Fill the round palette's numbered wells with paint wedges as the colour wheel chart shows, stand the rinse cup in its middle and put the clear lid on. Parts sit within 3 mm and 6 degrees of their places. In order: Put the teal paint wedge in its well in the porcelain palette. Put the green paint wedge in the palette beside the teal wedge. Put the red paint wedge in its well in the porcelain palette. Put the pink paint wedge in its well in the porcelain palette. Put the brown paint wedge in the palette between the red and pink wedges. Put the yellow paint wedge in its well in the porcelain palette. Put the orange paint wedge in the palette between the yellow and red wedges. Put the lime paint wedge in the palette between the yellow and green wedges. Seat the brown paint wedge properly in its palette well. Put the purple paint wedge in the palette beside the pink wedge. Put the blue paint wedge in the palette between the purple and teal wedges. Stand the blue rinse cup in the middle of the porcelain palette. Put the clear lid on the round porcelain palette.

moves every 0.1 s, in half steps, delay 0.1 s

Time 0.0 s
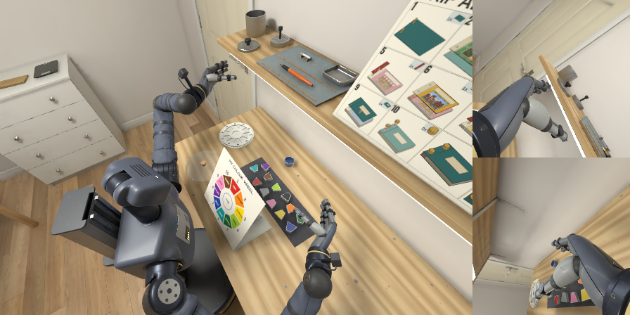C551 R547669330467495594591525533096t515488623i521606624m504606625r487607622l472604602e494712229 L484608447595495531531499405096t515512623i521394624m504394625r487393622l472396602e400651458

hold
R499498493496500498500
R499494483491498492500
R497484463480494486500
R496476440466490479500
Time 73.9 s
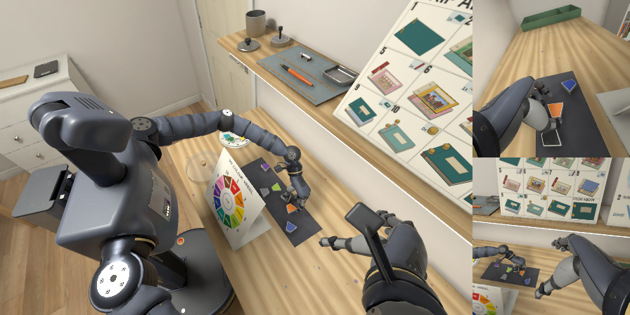C551 R544598286481582554594500534096t515488623i521606624m504606625r487607622l472604602e493621217 L540717357469591474436500577031t515485624i515421625m506457574r490459566l478461560e475651423

L498532504500502500500t500489500i500511500
L498528504t501496500i501504500m500500499
L498516501t500499500i500502500m500499500
Lt500497500
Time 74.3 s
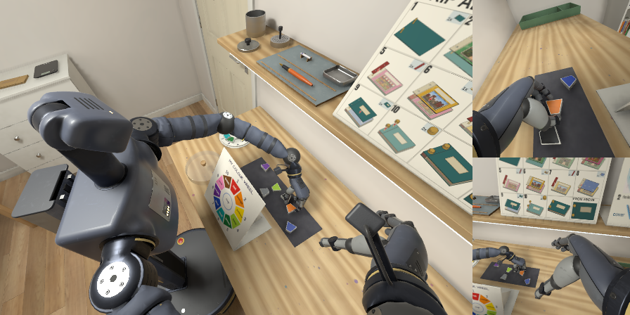C551 R544598286481582554594500534096t515488623i521606624m504606625r487607622l472604602e493621217 L540722357468591474437500577022t515479624i515427625m506457574r490459566l478461560e474654421

L500502500m500500501
Lt500496500
L500496500t500497499i500505499m500500499
L500486500t500492498i501510498m500500497r500500498l501499498
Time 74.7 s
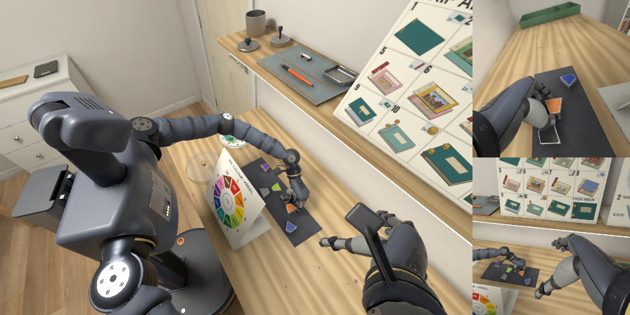C551 R544598286481582554594500534096t515488623i521606624m504606625r487607622l472604602e493621217 L540723357469591474437500577020t515476625i515427625m506456575r490459566l478461560e474654421

L500474503t501488497i502514497m500500497r500500497
L495458512500496500500i502512498m500500497l501500497
L488450529500492500500m500500497r500500497l500500498
L478454558500488500500m500500497r500500497l500500498
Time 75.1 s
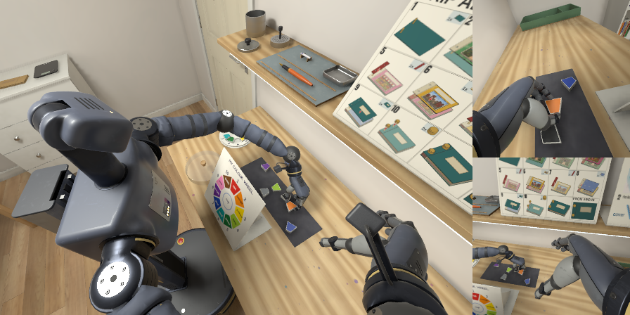C551 R544598286481582554594500534096t515488623i521606624m504606625r487607622l472604602e493621217 L540718358469591474436500577018t515475624i515430625m507456571r490459563l479460557e474651424

L468466585500482500500m500500497l500500498
L459480606500476500500m500500497r500500497l501499498
L455494617498474501500
L452500623498474501500m500500497r500499497l500499498
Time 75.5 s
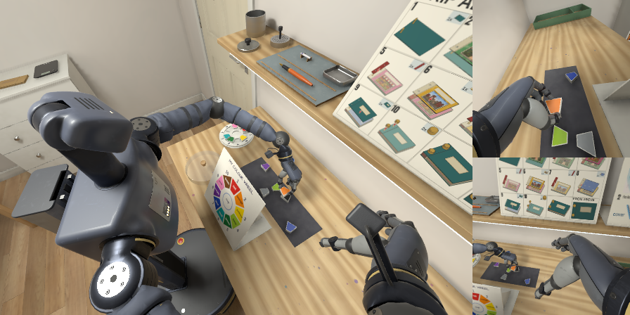C551 R544598286481582554594500534096t515488623i521606624m504606625r487607622l472604602e493621217 L532710378474592470425500566018t515475624i516429625m507456567r491459560l479460554e457643445

L452500622498474501500
L452500623500474500500m500499497r499499498l500500498
L452500623500472500500
L452500623500472500500
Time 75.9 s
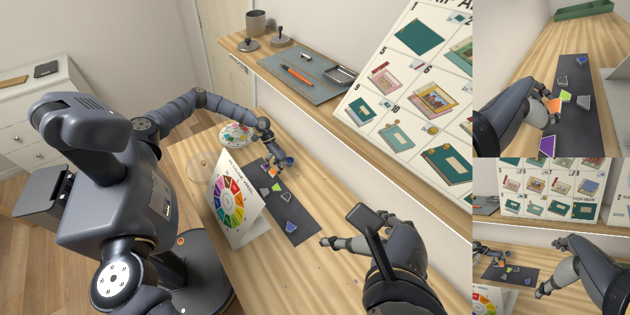C551 R544598286481582554594500534096t515488623i521606624m504606625r487607622l472604602e493621217 L523710401479592465414500551018t515475624i516429625m507456564r490459557l479459552e442641455

L454500621500474500500r500499499l500499499
L454500621500474500500
L454500621498472501500
L452500623500472503500
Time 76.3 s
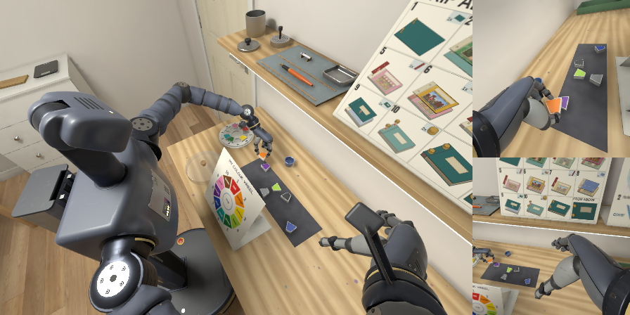C551 R544598286481582554594500534096t515488623i521606624m504606625r487607622l472604602e493621217 L511710430488591461405501530018t515475624i516429625m507455563r490458556l478458551e420637462

L452502623501474502500
L452506623500474500500
L454510618500474500500
L458516607500476500500
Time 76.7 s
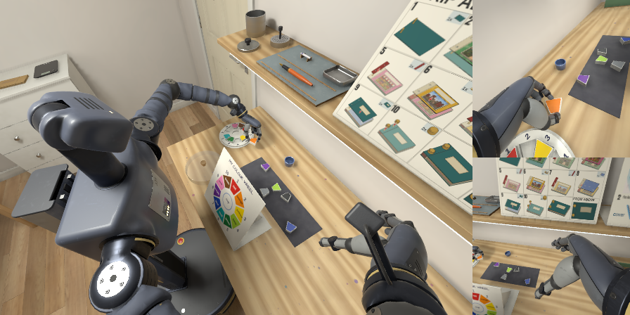C551 R544598286481582554594500534096t515488623i521606624m504606625r487607622l472604602e493621217 L502711453495591460401500513018t515475624i516429625m507455563r490458556l478458551e411634463

L463520592500478500500
L473518567500484500500
L484516540501492502500
L493514516501496502500
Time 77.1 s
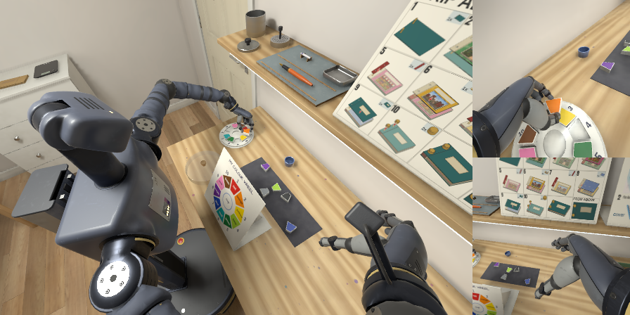C551 R544598286481582554594500534096t515488623i521606624m504606625r487607622l472604602e493621217 L494714473502591459400500497018t515475624i516429625m507455563r490458556l478458551e407634463

L498512504
L500508500
hold
hold
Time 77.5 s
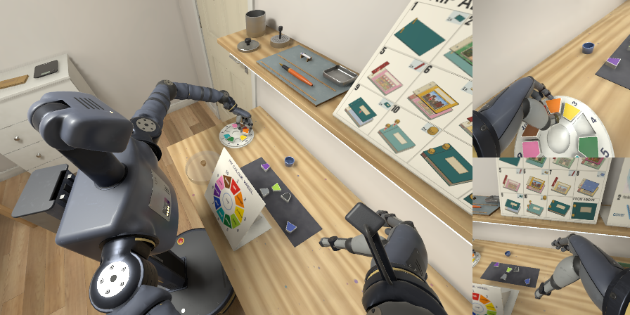C551 R544598286481582554594500534096t515488623i521606624m504606625r487607622l472604602e493621217 L494717475502591459400500495018t515475624i516429625m507455563r490458556l478458551e408635463

hold
Re496492495 L502506499497506487500e507502496
L502512499494512474500
L497516500495508475500t502488498r500499500
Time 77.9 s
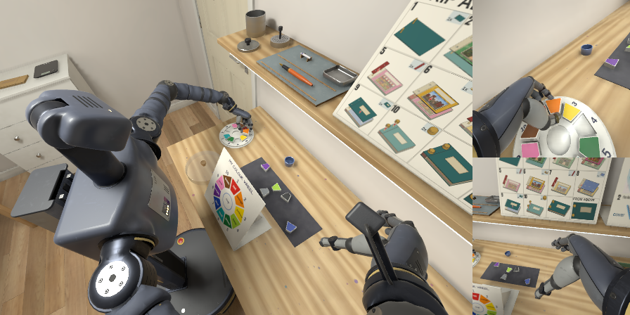C551 R544597286481582554594500534096t515488623i521606624m504606625r487607622l472604602e493620217 L494718475506590458400506498018t515475624i516429625m507455563r490458556l478458551e409635463

L496516501496502483500
L493508504
L490502503
L494500500502500509500
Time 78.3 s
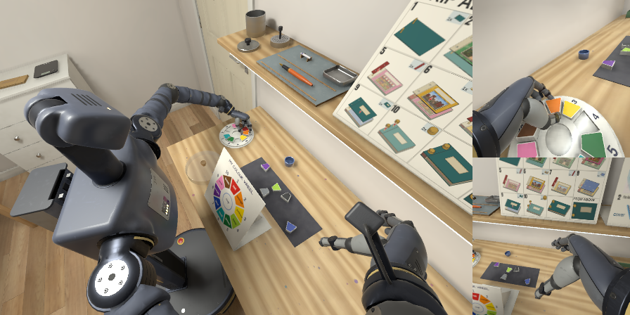C551 R544598286481582554594500534096t515488623i521606624m504606625r487607622l472604602e492620216 L493720475515588455401517500018t516475624i516429625m507455563r490457556l478458551e409639462

L503502497504500517500
L507504499505500522500
L507504499505500522500
L504502499505500515500
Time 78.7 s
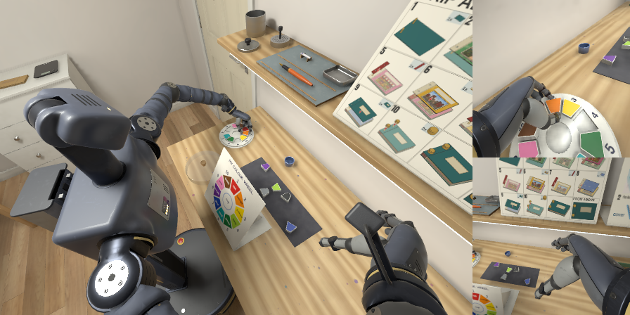C551 R544598286481582554594500534096t515488623i521606624m504606625r487607622l472604602e492620216 L493721475504591458400504500018t516475624i516429625m507455563r490457556l478458551e411638462

hold
hold
Lt500492498i500509498
L500498500t500497499i500503499
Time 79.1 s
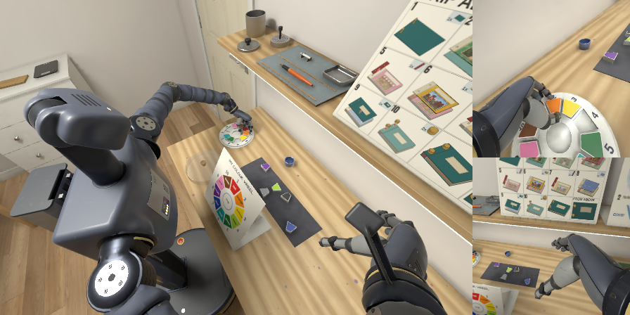C551 R544598286481582554594500534096t515488623i521606624m504606625r487607622l472604602e492620216 L493721475500591459400500500018t516475624i516429625m507455563r490457556l478458551e412637463

Lt500501500i500499500
Lt501502500i501498500
L500498500t500503500i500497500
L500496500t500504500i500496500
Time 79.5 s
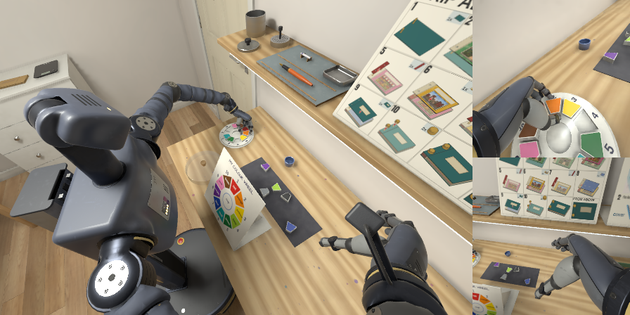C551 R544598286481582554594500534096t515488623i521606624m504606625r487607622l472604602e492620216 L493721475500591459400500500022t516478624i516426625m507455563r490457556l478458551e412637463

L500490500t500507500i500495500m500501505r500502503l500502504
L500484497500502500500t499506500i500497500m500502507r500503504l500501503
L504472489503508500500m500502507r500502507l500502506
L509462477506518500500m500500506
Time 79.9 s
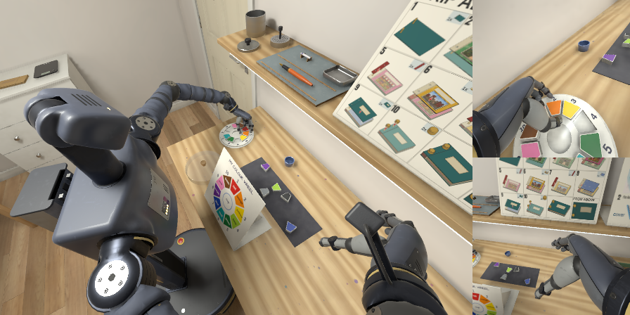C551 R544598286481582554594500534096t515488623i521606624m504606625r487607622l472604602e492620216 L494717474499592460400500503030t515484624i515422625m507457570r490460561l478460555e411635463

L516464454509538498500r500500504l500500503
L524474432515556495500m500499503l501500502
L531486413519570494500r500500502
L534494405521578490500
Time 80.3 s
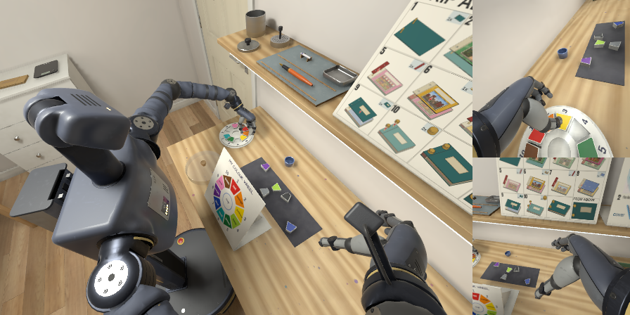C551 R544598286481582554594500534096t515488623i521606624m504606625r487607622l472604602e492620216 L497712464490595470406500533030t515485624i515422625m507457574r490460565l479461558e413634463

L535498399520582486500l500500501
L532498399517584483500
L530498400514584483500
L530498400512582480500
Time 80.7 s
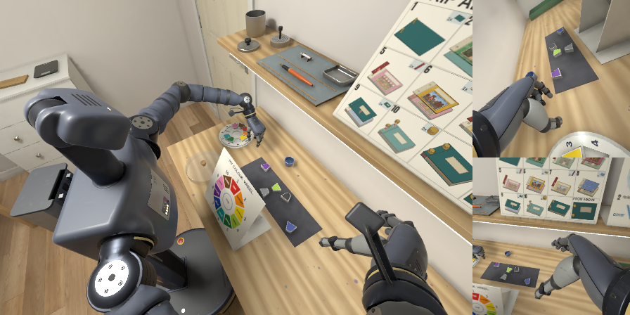C551 R544598286481582554594500534096t515488623i521606624m504606625r487607622l472604602e492620216 L505712443488599492443500582030t515485624i515422625m507456574r490460566l479461560e424637461

L529500402507582478500e567508477
L529500404505582478500e570512471
L529498404500582476500e574516466
L529500404496582477500
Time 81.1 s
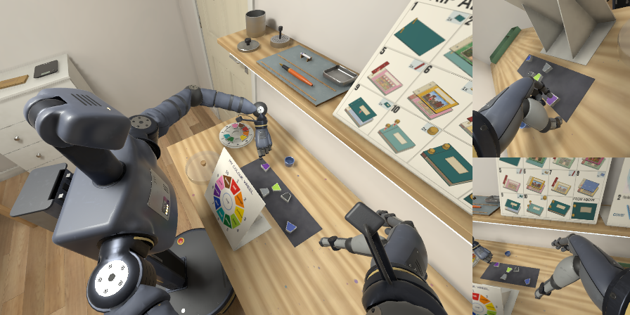C551 R544598286481582554594500534096t515488623i521606624m504606625r487607622l472604602e492620216 L512712423503600500501500600030t515485624i515422625m507456574r490460566l479461560e439640456

L530500406493582477500
L531502407490582479500
L531506410487584482500
L531512410484582485500
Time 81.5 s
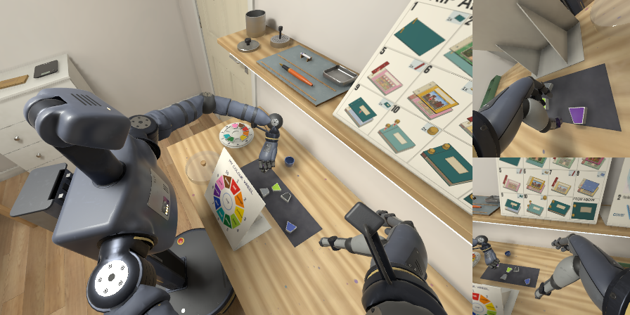C551 R544598286481582554594500534096t515488623i521606624m504606625r487607622l472604602e492620216 L520712400517597486565500576030t515485624i515422625m507456574r490460566l479461560e459645443

L529520417484574487500
L525524431485564489500
L519522452489546493500
L511516470492528497500
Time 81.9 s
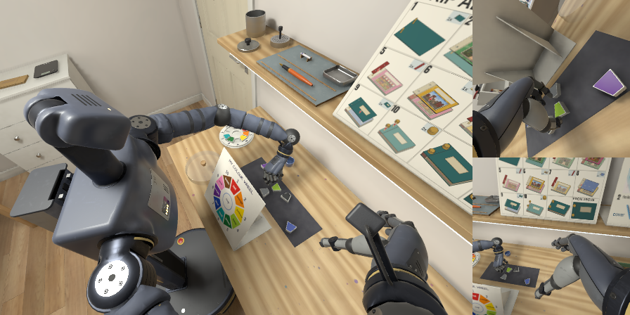C551 R544598286481582554594500534096t515488623i521606624m504606625r487607622l472604602e492620216 L526716384513594468593500538030t515485624i515422625m507456574r490460566l479461560e473649426

L504508486
hold
L501500502502500499500
hold
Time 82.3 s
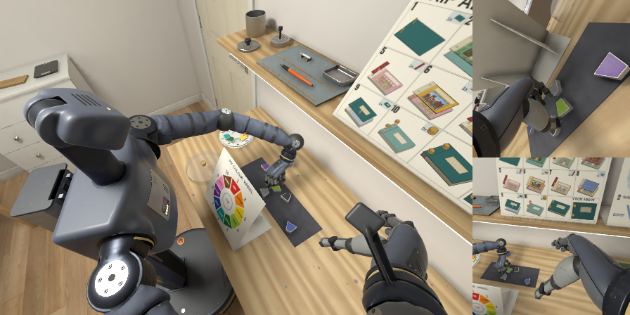C551 R544598286481582554594500534096t515488623i521606624m504606625r487607622l472604602e492620216 L526718382512593465594500533030t515485624i515422625m507456574r490460566l479461560e474650423

L500502500t500496500i500504500
L500516503t500492500i500508500
L501528507t500495500i500504500m500500499l500500499
L501526504i500502500m499500500l501500500
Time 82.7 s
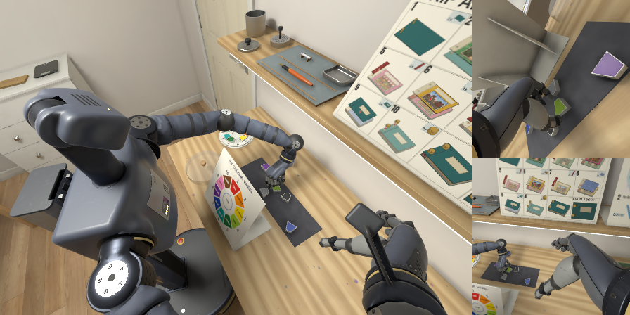C551 R544598286481582554594500534096t515488623i521606624m504606625r487607622l472604602e492620216 L527721383512593466595500533022t515479624i515428625m507456574r490460566l479461559e474651422

L501516502t500496500i500504500
L500508500i500499500m500500501
Lt500496500
Lt500497499i500504499
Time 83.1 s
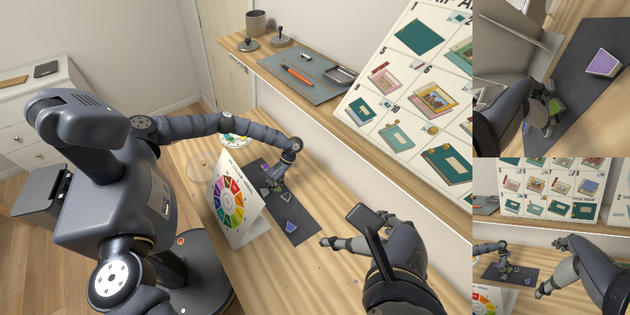C551 R544598286481582554594500534096t515488623i521606624m504606625r487607622l472604602e492620216 L527723383512593466595499533019t515476625i515427625m506457574r490460566l479461559e474652421

L500498500t501493498i501510498m500500497r500500498l500500498
L500486500t501489497i501514497r500500497
L498472501i501512498m500500497l500500497
L495456512500490503500t500488498m500500497r500500497
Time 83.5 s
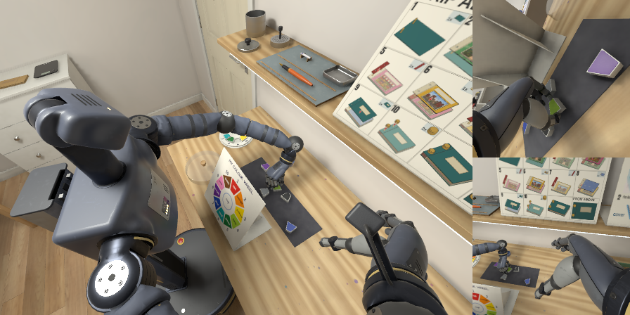C551 R544598286481582554594500534096t515488623i521606624m504606625r487607622l472604602e492620216 L527721383512593466595499533017t515475624i515430625m506456572r490460564l479461558e474651421

L488444526498478507500m500500497r500500497l501500498
L476444549495456510500m500500497r500500497l501499498
L465454570495436512500m500500497r500500497l500499498
L455466589492418515500
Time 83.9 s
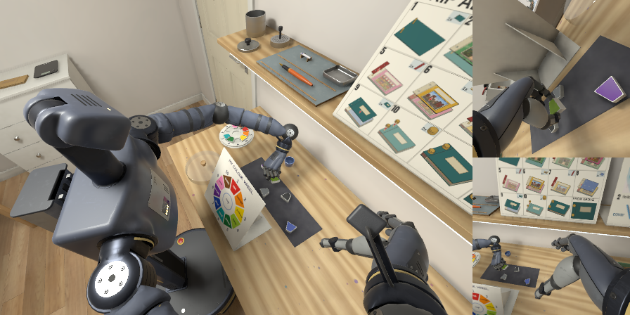C551 R544598286481582554594500534096t515488623i521606624m504606625r487607622l472604602e492620216 L522709393517593469580506560017t515475624i515430625m506456567r490460560l479460554e463647438

L448474597486408515500t501489497m500500497r500499497l500500498
L445480599483402511500
L447482595484402509500m500500497l500499498
L450484593484402506500
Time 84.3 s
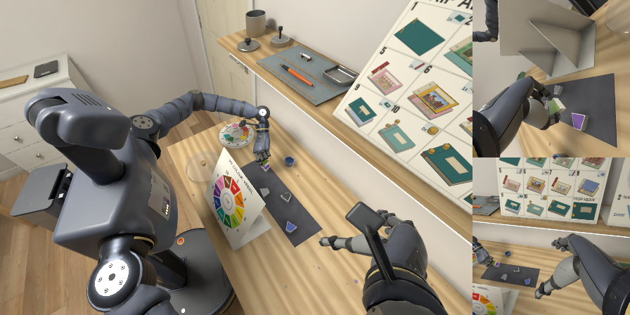C551 R544598286481582554594500534096t515488623i521606624m504606625r487607622l472604602e492620216 L513705411527593474530518594017t515475624i515430625m506456565r491459557l479460552e440645454

L453486587484404503500m500499499r499499499
L455490583487408500500
L458492578487410498500
L465496570490414495500r500498499l500499499
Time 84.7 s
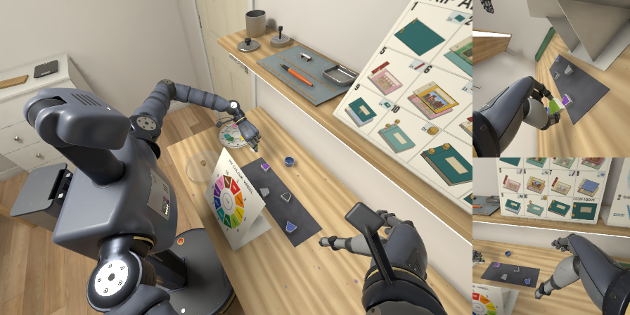C551 R544598286481582554594500534096t515488623i521606624m504606625r487607622l472604602e492620216 L502702432540591490455529584017t515475624i515430625m506455563r490458556l478459552e403631463

L471500562493422495500
L480502544497444497500
L488504523500470500500
L496502511500484500500
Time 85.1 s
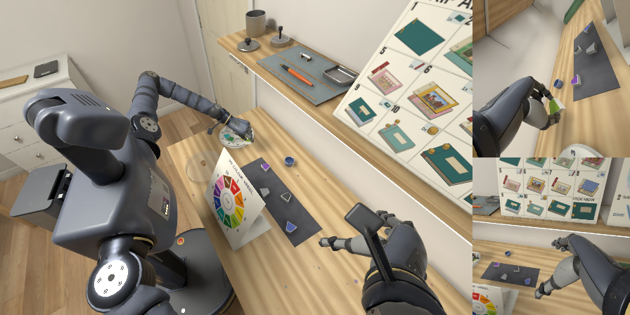C551 R544598286481582554594500534096t515488623i521606624m504606625r487607622l472604602e492620216 L497702442543590506425532558017t515475624i515430625m506455563r490457556l478458551e394622463

L498500507500488500500
L497500508500488500500
L497500508500488500500
L497498508502488499500
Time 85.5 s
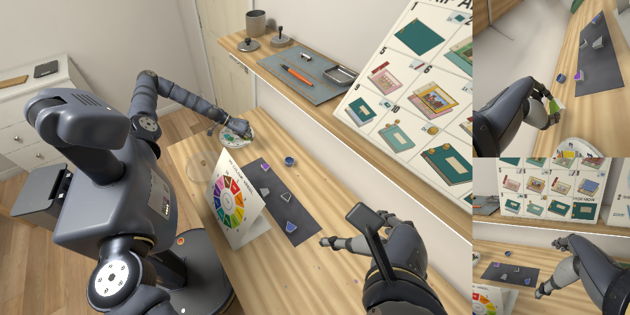C551 R544598286481582554594500534096t515488623i521606624m504606625r487607622l472604602e492620216 L496702444542590509420532550017t515475624i515430625m506455563r490457556l478458551e393622463

L497500508502488499500
L497500508499488498500
L495500510499488498500
L495500507500488497500
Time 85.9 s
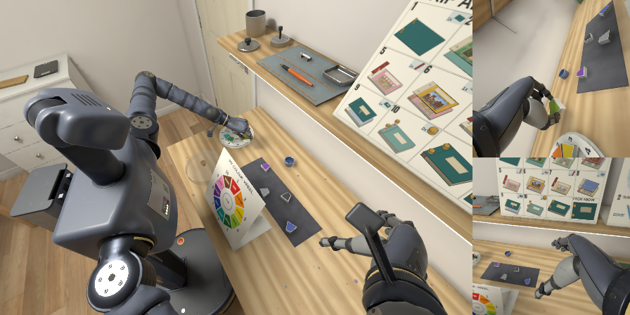C551 R544598286481582554594500534096t515488623i521606624m504606625r487607622l472604602e492620216 L495702446541590513416532543017t515475624i515430625m506455563r490457556l478458551e390623462

L495502504502488499500
L497502505502486499500
L497502505499486498500
L490506513498472501500
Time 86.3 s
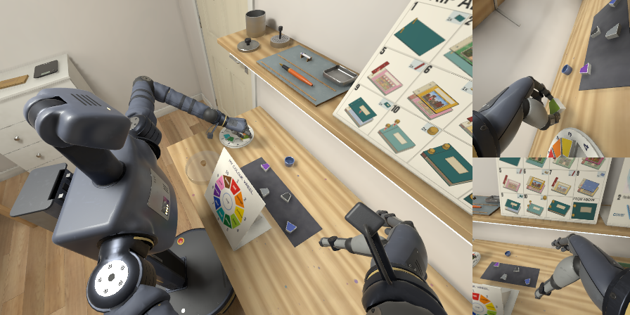C551 R544598286481582554594500534096t515488623i521606624m504606625r487607622l472604602e492620216 L495702448540590517413532536017t515475624i515430625m506455563r490457556l478458551e387627461

L487506524500452503500
L486504530501440502500
L485504531501428504500
L486506530501416507500
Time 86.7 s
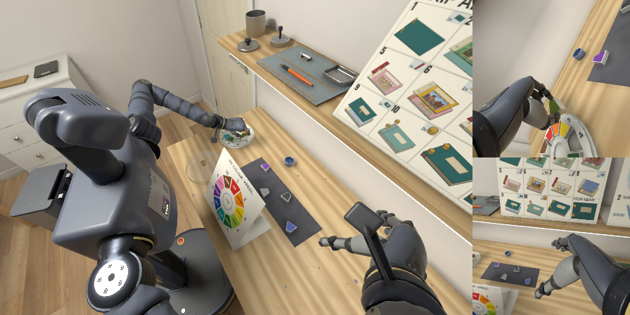C551 R544597286481582554594500534096t515488623i521606624m504606625r487607622l472604602e492620216 L491704454530591529405531502017t515475624i515430625m506455563r490457556l478458551e385630460

L488508529502410511500
L490510525499408514500
L488510520494404518500
Re502500499 L487514516490404519500e597536491
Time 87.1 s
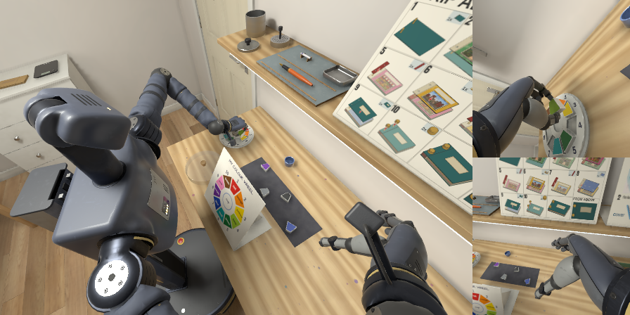C551 R544598286481582554594500534096t515488623i521606624m504606625r487607622l472604602e492620216 L487706460500593538422524442017t515475624i515430625m506455563r490456556l478458551e408621464

L488518513487404519500e576550488
L480528517482396518500
L488530510480410514500
L492532509484428509500
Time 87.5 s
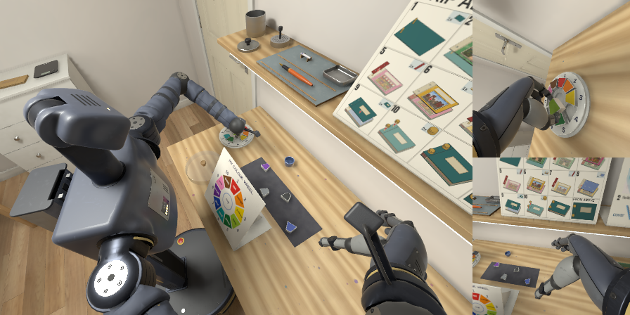C551 R544597286481582554594500534096t515488623i521606624m504606625r487607622l472604602e492620216 L483710463469594516477509403017t515475624i515430625m506455563r490456556l478458551e427627462

L494526505488450505500
L495520504491470502500
L497514503496486501500
L500512500
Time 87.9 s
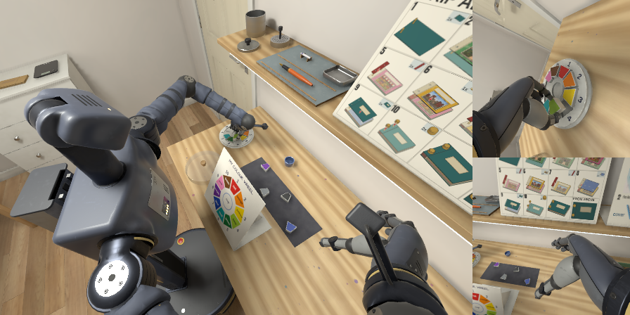C551 R544598286481582554594500534096t515488623i521606624m504606625r487607622l472604602e492620216 L481715463464593497510500400017t515475624i515430625m506455563r490456556l478458551e434630460

L502508499
L500504500
hold
hold
L502506499486500499500
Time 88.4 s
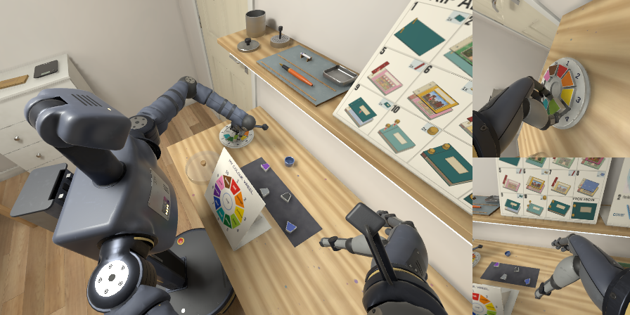C551 R544598286481582554594500534096t515488623i521606624m504606625r487607622l472604602e492620216 L482717463464593497510500400017t515475624i515430625m506455563r490456556l478458551e435631459

L505512496475500498500
L503514500476498500500
L500512503483500499500
L498508507492500499500
